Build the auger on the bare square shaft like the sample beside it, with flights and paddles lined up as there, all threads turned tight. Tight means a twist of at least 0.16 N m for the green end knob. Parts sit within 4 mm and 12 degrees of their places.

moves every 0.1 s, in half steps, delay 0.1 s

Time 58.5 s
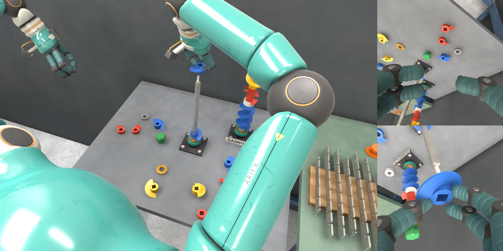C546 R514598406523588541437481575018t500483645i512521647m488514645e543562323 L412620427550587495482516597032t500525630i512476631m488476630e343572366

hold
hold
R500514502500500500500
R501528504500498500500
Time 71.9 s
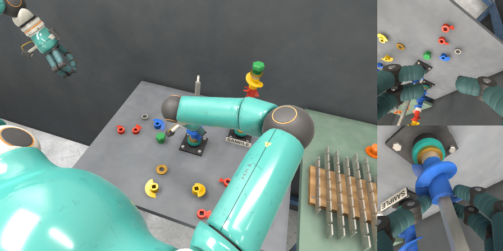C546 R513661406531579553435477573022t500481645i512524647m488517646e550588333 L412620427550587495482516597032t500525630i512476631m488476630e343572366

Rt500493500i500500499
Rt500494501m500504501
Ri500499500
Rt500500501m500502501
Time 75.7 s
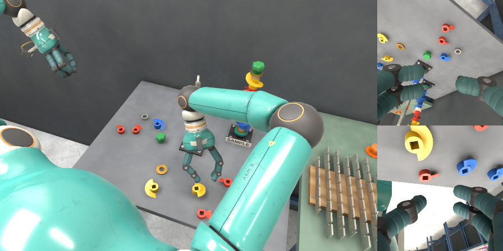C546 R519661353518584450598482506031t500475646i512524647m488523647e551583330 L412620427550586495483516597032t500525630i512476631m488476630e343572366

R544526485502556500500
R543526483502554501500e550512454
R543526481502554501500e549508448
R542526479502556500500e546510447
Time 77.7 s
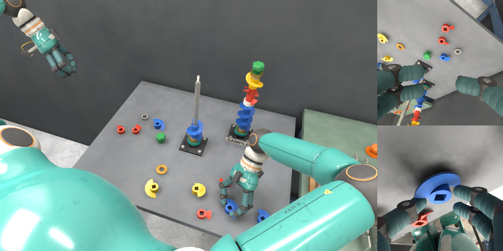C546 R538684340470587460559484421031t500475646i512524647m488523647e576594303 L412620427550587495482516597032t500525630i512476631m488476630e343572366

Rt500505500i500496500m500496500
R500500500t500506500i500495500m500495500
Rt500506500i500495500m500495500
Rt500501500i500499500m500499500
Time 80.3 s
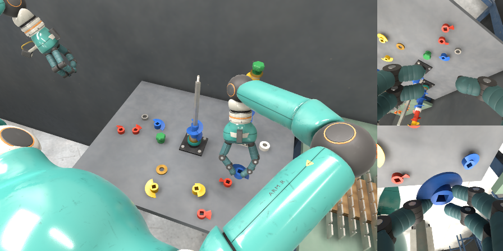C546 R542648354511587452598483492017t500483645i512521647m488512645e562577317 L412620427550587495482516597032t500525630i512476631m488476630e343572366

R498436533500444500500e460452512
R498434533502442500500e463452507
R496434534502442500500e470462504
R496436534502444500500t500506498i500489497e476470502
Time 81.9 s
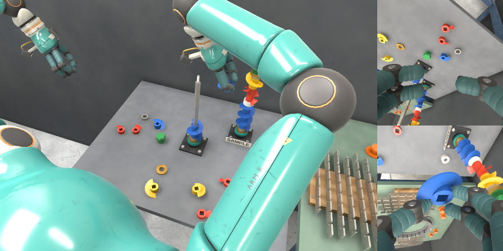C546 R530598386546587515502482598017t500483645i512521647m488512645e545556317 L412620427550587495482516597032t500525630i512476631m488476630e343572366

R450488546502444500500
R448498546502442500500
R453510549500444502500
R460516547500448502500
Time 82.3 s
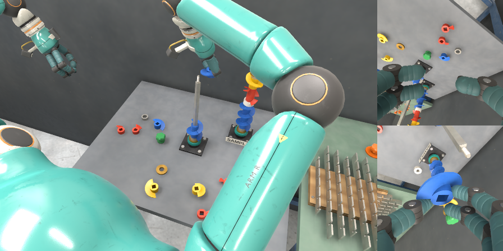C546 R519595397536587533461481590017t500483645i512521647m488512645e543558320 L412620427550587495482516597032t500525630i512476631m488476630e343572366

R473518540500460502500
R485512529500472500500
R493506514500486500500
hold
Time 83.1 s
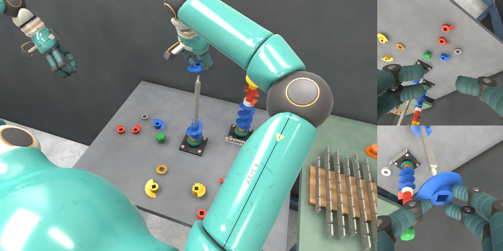C546 R513598406523588543435481574017t500482645i512521647m488512645e544563324 L412620427550587495482516597032t500525630i512476631m488476630e343572366

R507530504
R507538502500498502500
R502542501
R500544500e510512499
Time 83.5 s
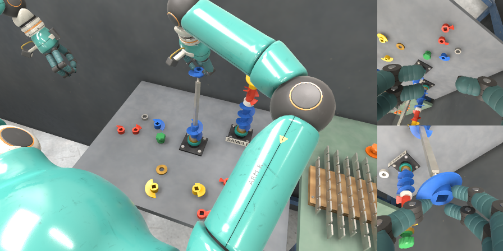C546 R514604407521588543434480573017t500482645i512521647m488512645e546566324 L412620427550587495482516597032t500525630i512476631m488476630e343572366

R500546500
R500554500
R502568500
R502588500
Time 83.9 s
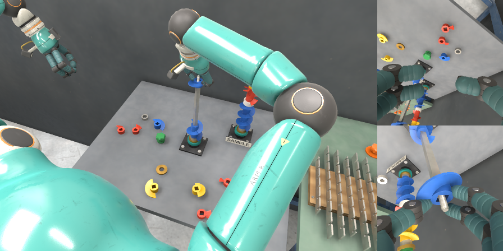C546 R513614407521588543434480572017t500482645i512521647m488512645e548569325 L412620427550587495483516597032t500525630i512476631m488476630e343572366

R500602500e517540510
R500610500e510542516
R500610500e510548516
R500600500e506548517
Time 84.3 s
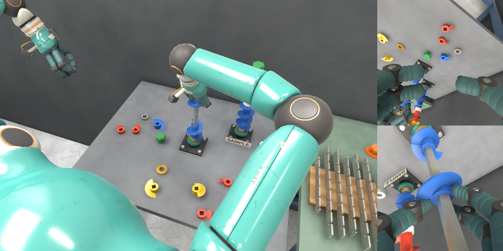C546 R513635407521588543434480572017t500482645i512521647m488512645e552578328 L412620427550586495482516597032t500525630i512476631m488476630e343572366

R500588500e505542513
R500560502
R500540500t500504499i500491497
R500518500t500501500i500497499
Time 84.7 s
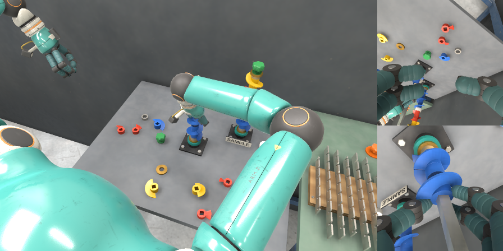C546 R513654407521588543434480572017t500482645i512521647m488512645e553587331 L412620427550587495482516597032t500525630i512476631m488476630e343572366

Rt500499500i500501500m500501500
Rt500498500i500502500m500502500
Rt500497500i500503500m500504500
Rt500496500i500504500m500505500
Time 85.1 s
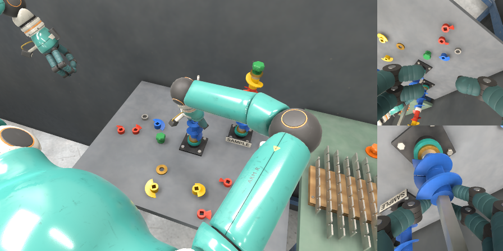C546 R513656407521588543434480572020t500481646i512522647m488513645e553588331 L412620427550587495482516597032t500525630i512476631m488476630e343572366

Rt500495500m500508501
Ri500501500m500508502
Ri500499500
Rm500504501
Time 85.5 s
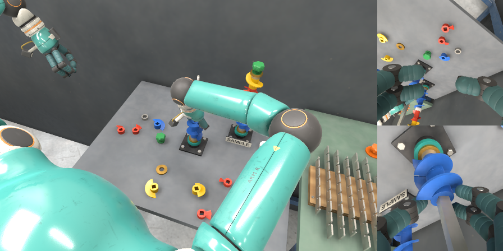C546 R513656407521588543434480572030t500476646i512526647m488520646e553588331 L412620427550587495482516597032t500525630i512476631m488476630e343572366

hold
hold
R497492497
R492482492
R482470486
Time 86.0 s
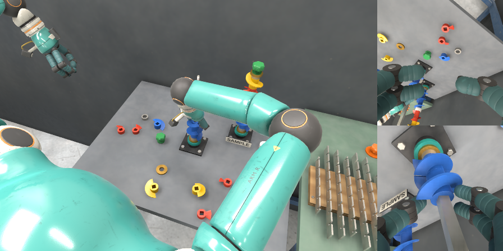C546 R513655407521588543434480572032t500475646i512525647m488524647e553588331 L412620427550587495482516597032t500525630i512476631m488476630e343572366

R470464479
R454456466
R443456455t500501500i500499500m500499500e479460499
R446462458
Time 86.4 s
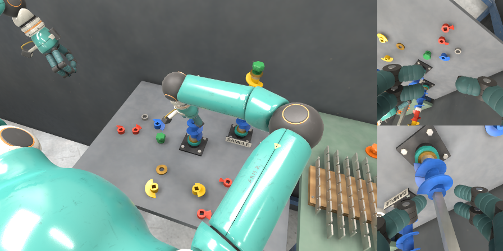C546 R507648402521588543434480572032t500475646i512525647m488524647e551583331 L412620427550587495482516597032t500525630i512476631m488476630e343572366

R453478469
R451502488501496498500
R446522508503494495500
R443546529505490495500
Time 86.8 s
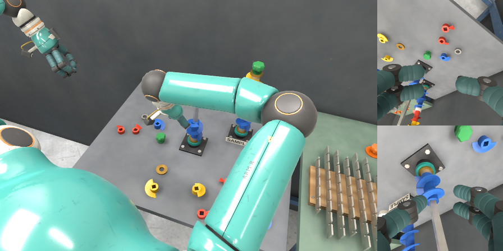C546 R496643396521587544433480571030t500476646i512524647m488523647e546578332 L412620427550587495482516597032t500525630i512476631m488476630e343572366

R443564545507488494500
R455572559509488494500e444544541
R468572568509488494500
R480568575509488494500
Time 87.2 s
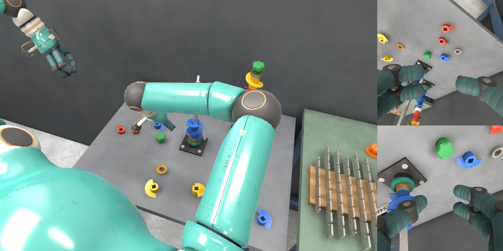C546 R484655405522584550427480565030t500476646i512524647m488523647e534585341 L412620427550587495482516597032t500525630i512476631m488476630e343572366

R485564580509488494500
R484556583509488494500
R481548579509488496500
R480536561507490496500
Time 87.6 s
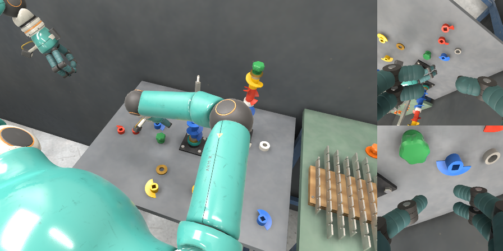C546 R480669422522580556421481558030t500476646i512524647m488523647e524597347 L412620427550587495482516597032t500525630i512476631m488476630e343572366

R484522541506492499500
R491510521
R498504507e492498502
R500500502500500500500
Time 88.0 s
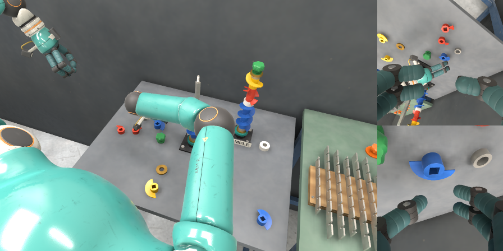C546 R477674432520578560417481553030t500476646i512524647m488523647e518604350 L412620427550587495482516597032t500525630i512476631m488476630e343572366

hold
hold
R499504494500498500500
R497512488500494500500
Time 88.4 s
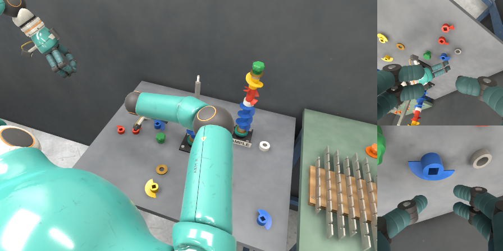C546 R477674432520578560417481553030t500476646i512524647m488523647e517603350 L412620427550587495482516597032t500525630i512476631m488476630e343572366

R498518490
R499520496
R498526500
R500530502
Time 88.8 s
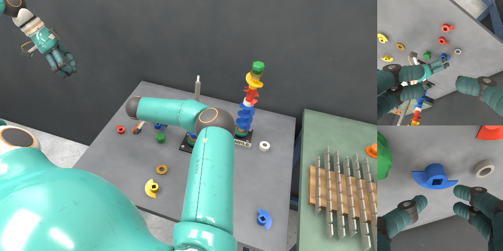C546 R477678430518578560416481551030t500476646i512524647m488523647e518605350 L412620427550587495482516597032t500525630i512476631m488476630e343572366

R500526500
R500518500
R500510500
hold
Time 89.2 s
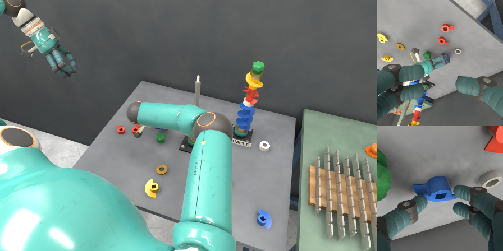C546 R477683430518578560416481551030t500476646i512524647m488523647e517608350 L412620427550587495482516597032t500525630i512476631m488476630e343572366

hold
Rt500504500i500495500m500496500
Rt500505500i500494500m500495500
Rt500505500i500494500m500495500
Rt500501500i500498500m500499500
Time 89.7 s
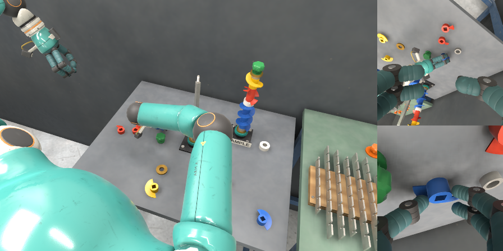C546 R477683430518578560416481551025t500479646i512521647m488520647e517609350 L412620427550587495482516597032t500525630i512476631m488476630e343572366

Rt500504498i500496498m500498499
Rt500507497i500494497m500496498
Rt500508497i500493497
Rt500508498i500492498m500496499
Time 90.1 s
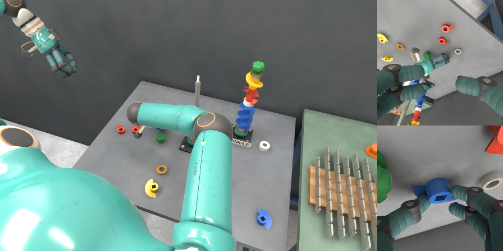C546 R477683430518578560416481551021t500481645i512520647m488517646e517609350 L412620427550587495482516597032t500525630i512476631m488476630e343572366

Rt500507498i500491498
hold
Ri500489497m500498500
R500498500
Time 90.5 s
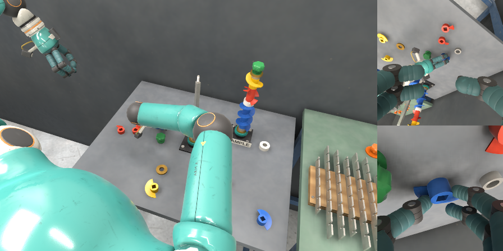C546 R477683430518578560416481551018t500482645i512521647m488513645e517609350 L412620427550587495482516597032t500525630i512476631m488476630e343572366

R500490500
R500478500
R500462500
R502446500500502500500e505460497
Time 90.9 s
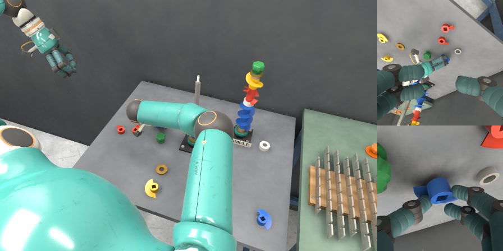C546 R476679430518578560416481550017t500482645i512521647m488512645e518606350 L412620427550587495483516597032t500525630i512476631m488476630e343572366

R505424497500506500500
R509406494500508500500
R514398490500508500500
R516394490500508502500e516434483
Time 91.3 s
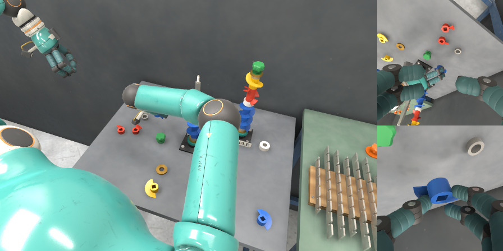C546 R478663429521578560418480554017t500482645i512521647m488512645e520597349 L412620427550586495482516597032t500525630i512476631m488476630e343572366

R520396489500510502500
R522396488500510502500
R521396486499510502500
R523396486498508500500e511442477
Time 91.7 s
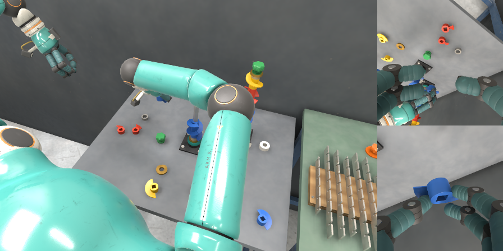C546 R482640427523578558422479559017t500482645i512521647m488512645e523584345 L412620427550586495483516597032t500525630i512476631m488476630e343572366

R525396485500508500500e508442475
R527398485500510502500e510446473
R529400482500510502500
R532400481500508500500
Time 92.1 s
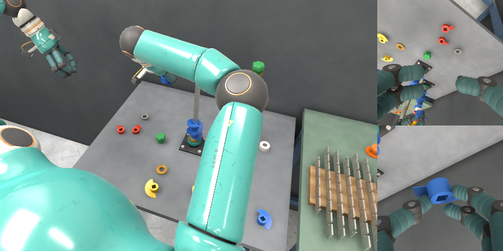C546 R488618423526578557427478564017t500482645i512521647m488512645e526573339 L412620427550587495482516597032t500525630i512476631m488476630e343572366

R538404478500508500500
R543410475500510502500
R548432471502508501500
R554458468500508500500i500488496e537476466
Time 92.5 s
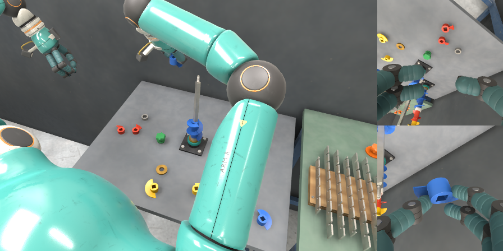C546 R496598418529578555431477569017t500482645i512521647m488512645e529564333 L412620427550586495483516597032t500525630i512476631m488476630e343572366

R562488461500508500500e552486462
R566510460500506502500e564498461
R558520467500506502500
R540518477
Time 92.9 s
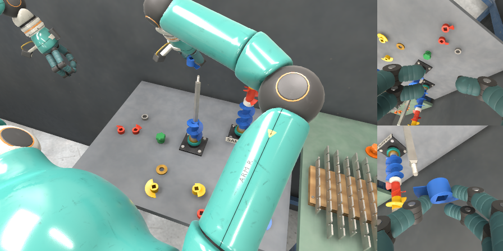C546 R509596409531578554435476572017t500482645i512521647m488512645e540561325 L412620427550586495483516597032t500525630i512476631m488476630e343572366

R519510487
hold
hold
R500500502500502500500
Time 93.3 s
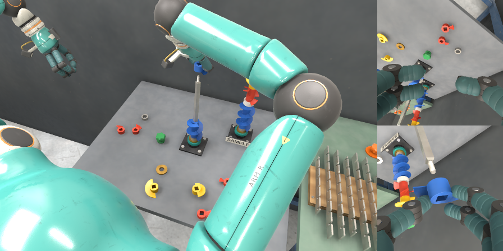C546 R513598407532578554436476572017t500482645i512521647m488512645e546562322 L412620427550586495482516597032t500525630i512476631m488476630e343572366

hold
hold
R500516500498500500500
R500534500
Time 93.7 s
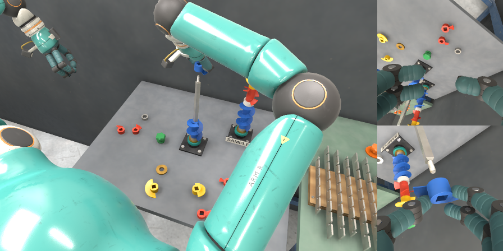C546 R513598407532578554436476573017t500482645i512521647m488512645e545562322 L412620427550587495482516597032t500525630i512476631m488476630e343572366

R500542502
R500540500
R500540500
R502542500
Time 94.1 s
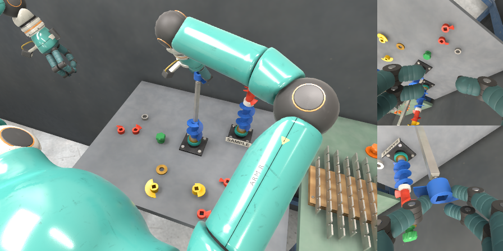C546 R513607407532578553436476573017t500482645i512521647m488512645e547565323 L412620427550587495482516597032t500525630i512476631m488476630e343572366

R500548500e507514504
R500560500e508518506
R500576500e511530512
R502594500e512540515
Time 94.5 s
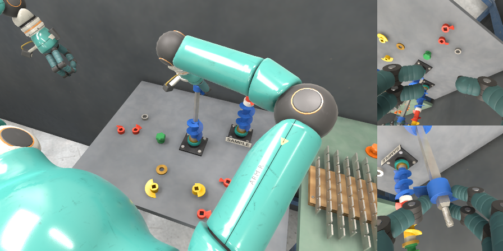C546 R513618407532578553436476573017t500482645i512521647m488512645e548569325 L412620427550587495482516597032t500525630i512476631m488476630e343572366

R502600500e511544518
R502602500e509546518
R502592500500500502500e506544517
R502580500e504542516
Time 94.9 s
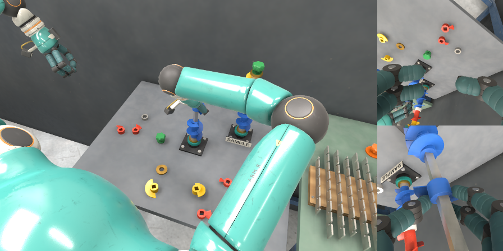C546 R513640407532578553436476573017t500482645i512521647m488512645e551578329 L412620427550587495482516597032t500525630i512476631m488476630e343571366

R500556500e502528510
R502536500t500504499i500491497
R500516500t500501500i500497499
Rt500499500i500501500m500501500
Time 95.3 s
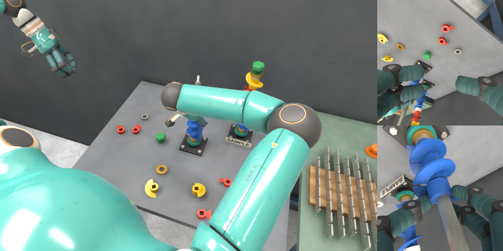C546 R513650407531579553436476573017t500482645i512521647m488512645e551584331 L412620427550587495483516597032t500525630i512476631m488476630e343572366

Rt500498500i500502500m500502500
Rt500496500i500503500m500504500
Rt500495500i500504500m500505500
Rt500494501m500508501
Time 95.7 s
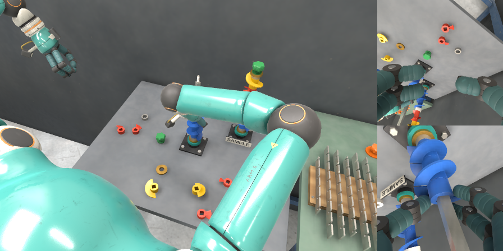C546 R513650407531579553436476573022t500480645i512524647m488515645e551585331 L412620427550587495482516597032t500525630i512476631m488476630e343572366

Rt500493501i500500499m500507502
Rt500493501m500506501
R502502500t500493502
Rt500494501m500502500
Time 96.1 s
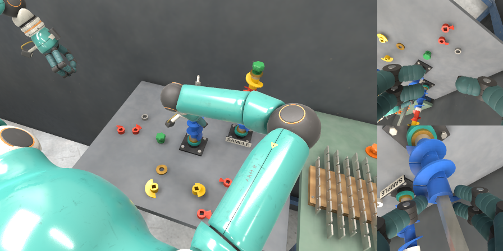C546 R513650407531578554436476573030t500476645i512525646m488523646e551585331 L412620427550587495482516597032t500525630i512476631m488476630e343572366

Rt500494501
Rt500494501
hold
hold
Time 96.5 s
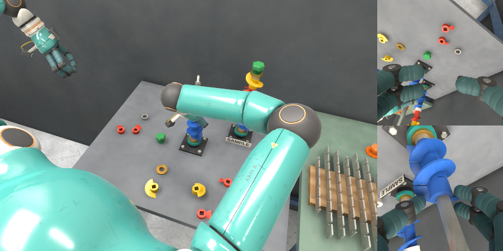C546 R513650407531578554436476573033t500474645i512524646m488524646e551585331 L412620427550587495482516597032t500525630i512476631m488476630e343572366

R495494497
R490482492
R476466486t500501500
R463458476t500504500
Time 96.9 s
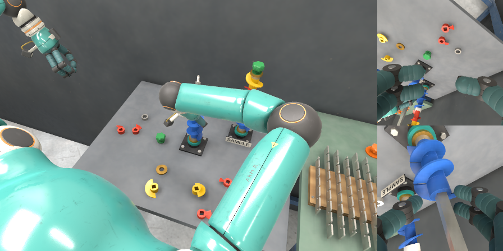C546 R512648406531579553436476573037t500470646i512524646m488524646e551584331 L412620427550587495483516597032t500525630i512476631m488476630e343572366

R445454464
R436454459t500504499i500499500
R444464461498508499500t500503499i500498500m500498500e459466510
R464478464498518499500t500501500i500501500m500501500e460474512
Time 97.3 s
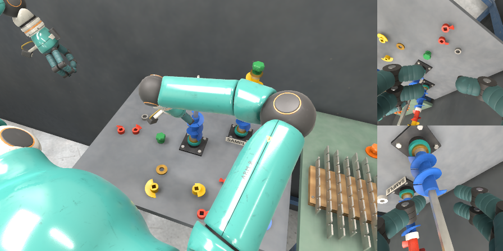C546 R500638398531578553437475573032t500475645i512524646m488524646e546578332 L412620427550587495483516597032t500525630i512476631m488476630e343572366

R482490455498534500500t500503500i500499500m500498500e464480511
R498498445498548500500t500500501m500500501e466484511
R509502438498556500500i500499500
R517506438496558501500t500499500m500501500
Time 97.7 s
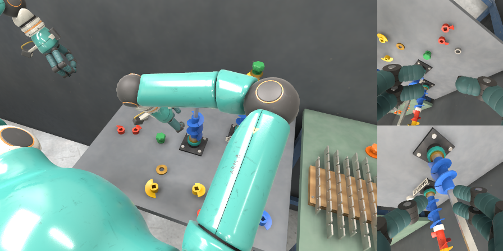C546 R497636388545579542459476588030t500476646i512523646m488523647e538573334 L412620427550587495482516597032t500525630i512476631m488476630e343572366

R522510439496558501500e485498506
R526512442498558500500e484478496
R531514445499558502500e492478492
R532514446499558502500
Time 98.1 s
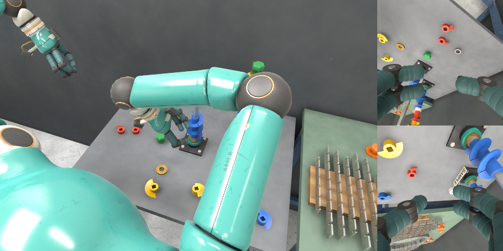C546 R502638374557580519500477597030t500476645i512523646m488523647e534571335 L412620427550587495482516597032t500525630i512476631m488476630e343572366

R537518449499560502500e510494491
R541522452499560502500e513488486
R544522456499558502500e523496486
R545524458499558502500e536510487
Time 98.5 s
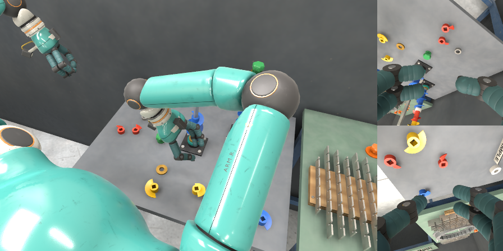C546 R510643362557582493542478588030t500476645i512523646m488524647e536568333 L412620427550586495483516597032t500525630i512476631m488476630e343572366

R548526461499558502500e544516485
R551526464500558502500
R554528468500558502500
R554530470500558502500
